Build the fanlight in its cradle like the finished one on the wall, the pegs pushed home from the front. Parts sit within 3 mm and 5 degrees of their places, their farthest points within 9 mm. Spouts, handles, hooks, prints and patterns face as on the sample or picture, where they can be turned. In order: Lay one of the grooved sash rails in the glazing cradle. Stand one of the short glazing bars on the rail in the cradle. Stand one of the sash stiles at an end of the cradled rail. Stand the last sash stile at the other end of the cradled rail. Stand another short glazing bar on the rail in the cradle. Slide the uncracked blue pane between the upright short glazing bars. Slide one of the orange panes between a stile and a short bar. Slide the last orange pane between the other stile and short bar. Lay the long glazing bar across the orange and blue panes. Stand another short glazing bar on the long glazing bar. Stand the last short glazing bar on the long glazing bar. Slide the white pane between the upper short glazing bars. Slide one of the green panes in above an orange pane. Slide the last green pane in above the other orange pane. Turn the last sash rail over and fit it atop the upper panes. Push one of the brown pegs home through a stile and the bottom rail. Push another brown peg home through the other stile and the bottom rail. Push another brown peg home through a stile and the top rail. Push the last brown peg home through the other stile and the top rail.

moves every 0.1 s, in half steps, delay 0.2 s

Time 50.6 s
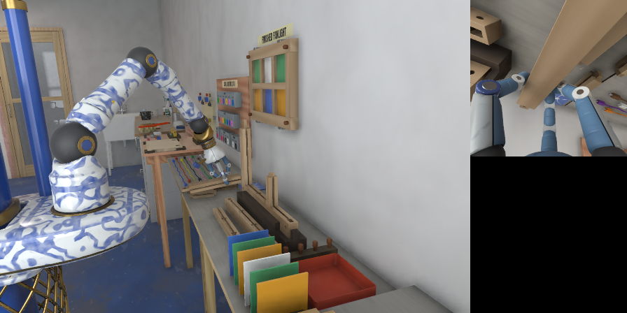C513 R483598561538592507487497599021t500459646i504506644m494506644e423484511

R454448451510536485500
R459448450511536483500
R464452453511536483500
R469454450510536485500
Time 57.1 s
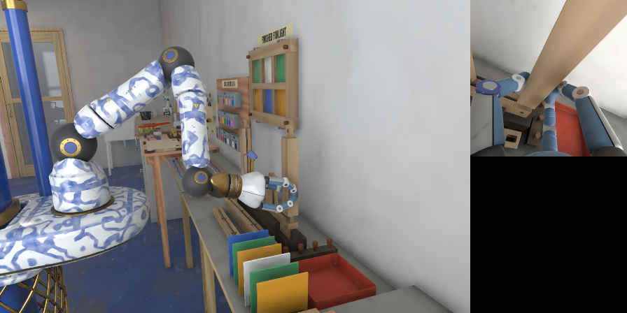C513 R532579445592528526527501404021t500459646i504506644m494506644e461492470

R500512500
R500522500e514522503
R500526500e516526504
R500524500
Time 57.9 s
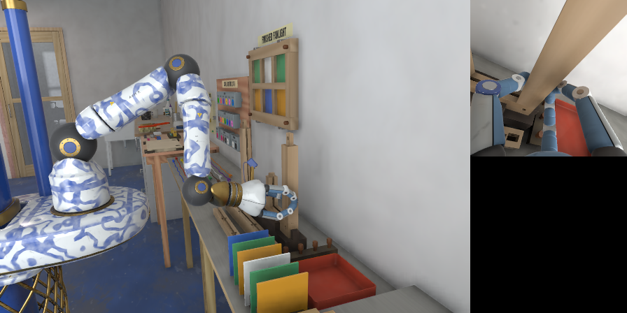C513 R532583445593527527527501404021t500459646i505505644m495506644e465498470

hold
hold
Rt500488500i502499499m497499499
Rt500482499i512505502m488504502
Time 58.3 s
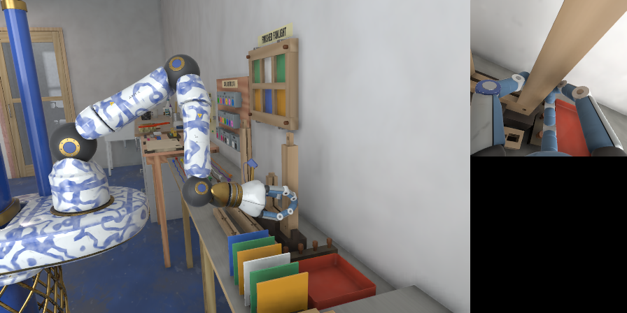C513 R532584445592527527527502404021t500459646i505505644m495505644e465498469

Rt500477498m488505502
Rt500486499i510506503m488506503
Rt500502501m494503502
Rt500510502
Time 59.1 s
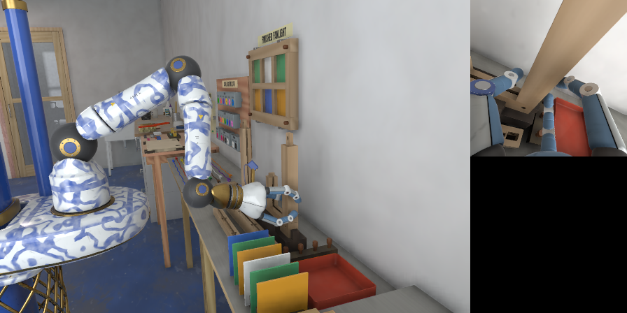C513 R533585444592528526527501404046t500449647i518510647m482510647e465498470

hold
R483494494
R466490494499500502500
R445492509497500509500e480472514
R434500533493500519500e466460534
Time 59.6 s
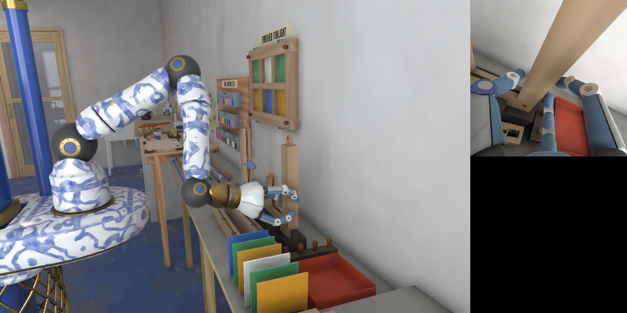C513 R530584443592528526527501404045t500449647i518510647m482510647e465498469

R431510560490500526500e448448553
R435518578488500532500e432442562
R439522588489498536500e421438564
R442520594488498538500e409436556
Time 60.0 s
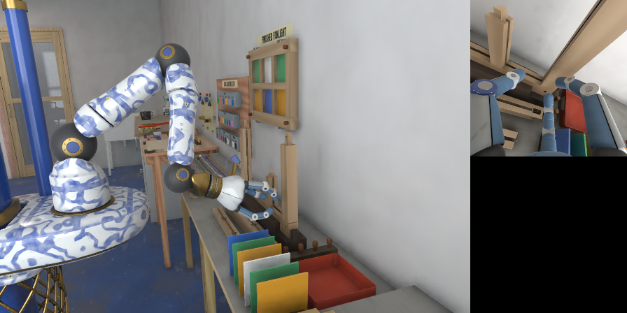C513 R515586454586545524527499404046t500450647i518511647m482510647e454487479

R444516594489500536500e405438544
R447514597489500536500e405444531
R452510601489500534500e409452522
R455508603489500534500e419462510
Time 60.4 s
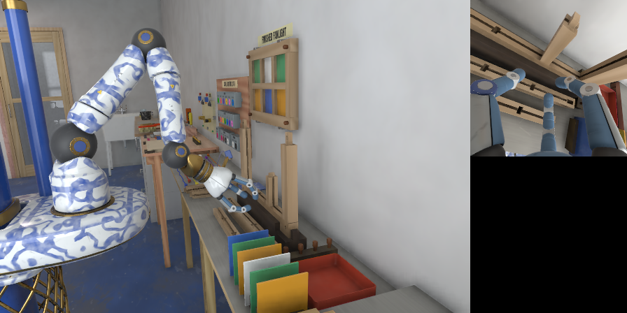C513 R504590471573565520527498404046t500450647i518511647m482510647e440477487

R459504604490500533500
R463500606490498533500
R469498606491498531500
R474494605491500529500
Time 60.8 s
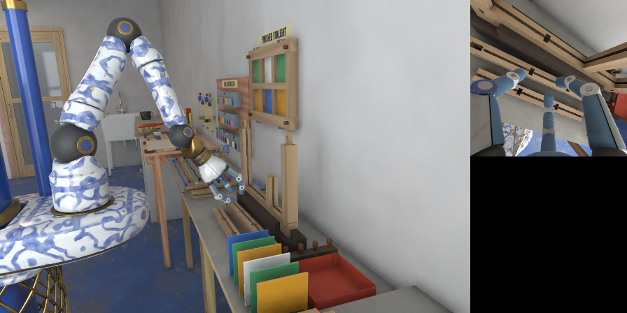C513 R493592496553584513528497404046t500450647i518511647m482510647e421468489

R473496607492500527500
R473500607492500527500
R469506606493500530500
R468510603493500530500
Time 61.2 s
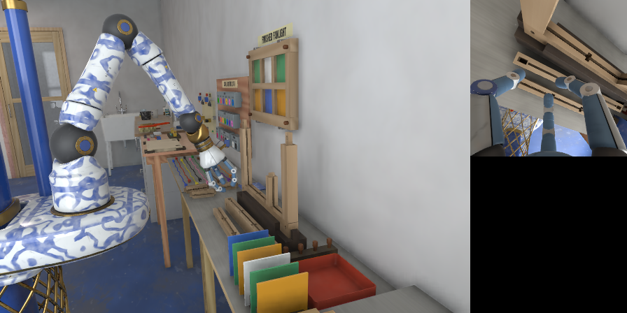C513 R487591515538592508529496404046t500450647i518511647m482510647e420467488

R464516602494498528500
R464520602494498528500e541544539
R462522601493500530500
R463526599493500530500
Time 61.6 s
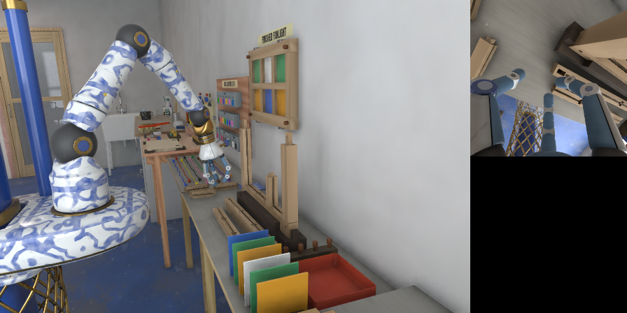C513 R478595540516599501530496405046t500450647i518511647m482510647e429476496

R461530599494500528500
R460530596494500528500
R460532596496500528500
R461532594497500526500
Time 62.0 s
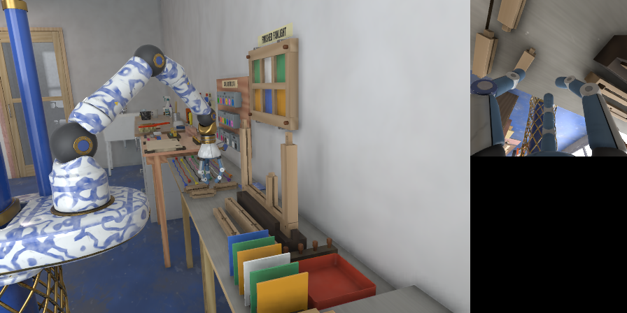C513 R469601561495600495531497405046t500450647i518511647m482510647e436491508

R462534590495500526500
R466532581496500522500
R476524559498500516500
R484512537500500511500
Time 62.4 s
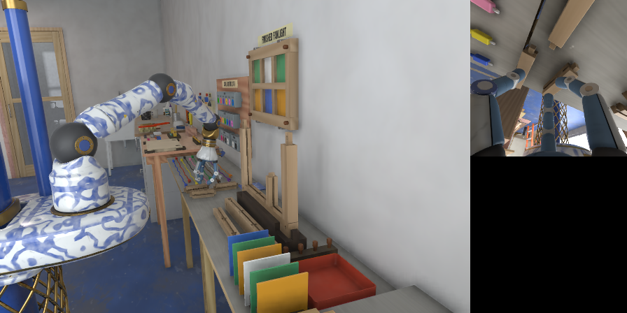C513 R461607578479597491531498405046t500450647i518511647m482510647e439507518

R491506518
hold
R502500501500500500500
R502498501
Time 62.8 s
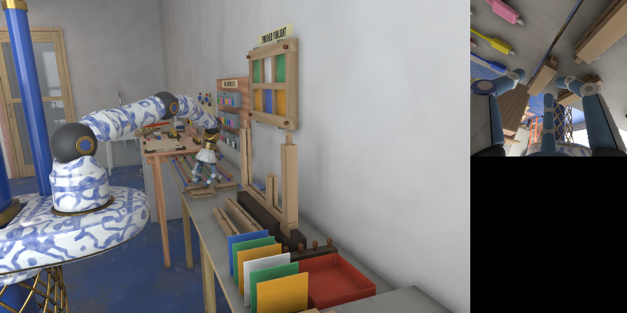C513 R458610585472596490531499405046t500450647i518511647m482510647e439522523

hold
Rt500511500
Rt500515500
hold
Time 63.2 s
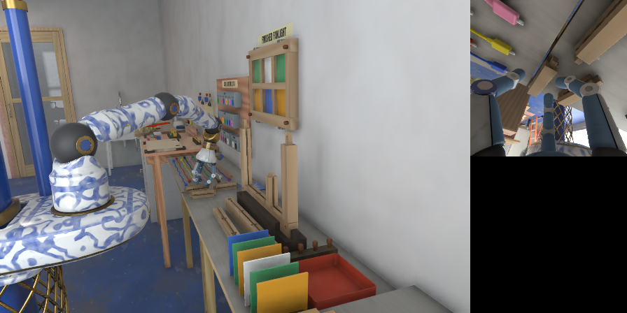C513 R458610585472596490532499405045t500451647i518511647m482510647e439522524

hold
hold
hold
hold
hold
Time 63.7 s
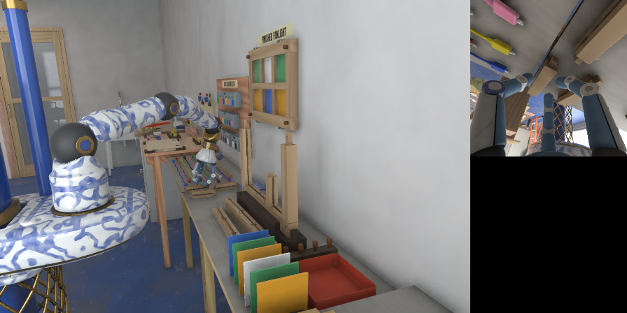C513 R458610585472596490531499405036t500464647i518511647m482510647e439522524

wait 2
R500514500
R501528503
R501534503
R500530500
R499518497
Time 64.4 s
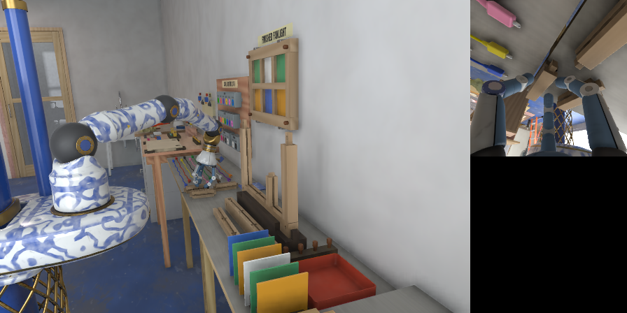C513 R458614585472596489531499405036t500464647i518511647m482510647e439525524

hold
hold
hold
Rt500505500i495497500m505497500
hold
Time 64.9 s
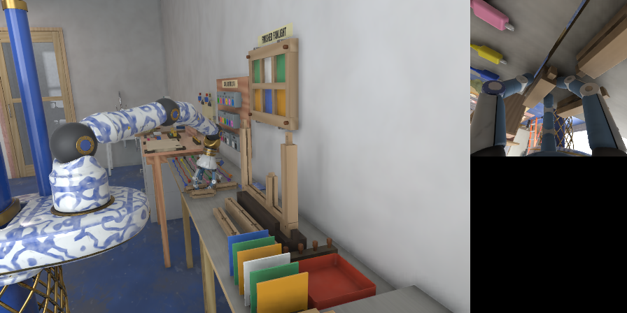C513 R458617585472596490531499405036t500464647i518511647m482510647e439527525

Rt500505500i495497500m505497500
Rt500505500i495497500m506497500
Rt500505500i495497500m505497500
Rt500505500i495497500m506497500
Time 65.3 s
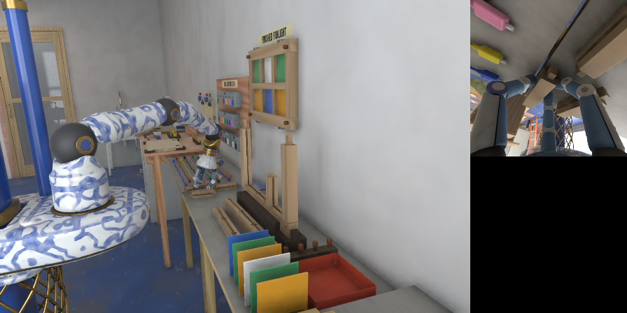C513 R458617585472596490532499405025t500470647i513508647m486508647e439527524

Rt500500499i494496499m506496499
Ri494496499m507496499
Rt500500499i493495498m506496498
Rt500515496i485491490m515491490
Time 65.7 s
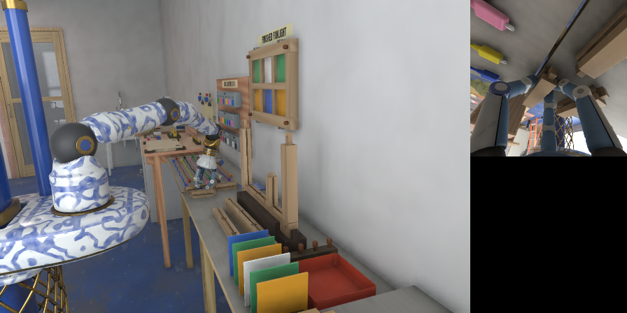C513 R458617585472596490532499405017t500470647i509506648m492505648e439527524

Rt500527489i473484476m527484476
Rt500535482i466480464m535480463
Ri467480466m534480465
hold
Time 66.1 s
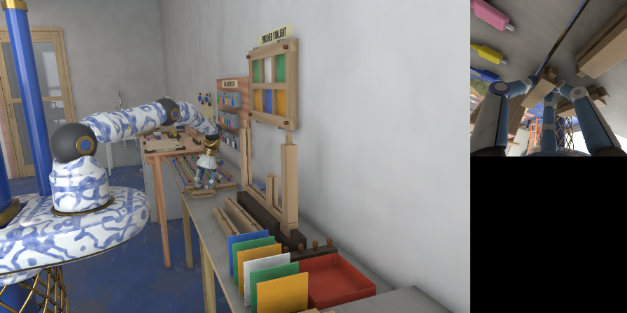C513 R458617585472596490532499405011t500473646i505504646m495504646e439527525

hold
R500480500
R505460498503500499500t500530484
R520444482507502492500
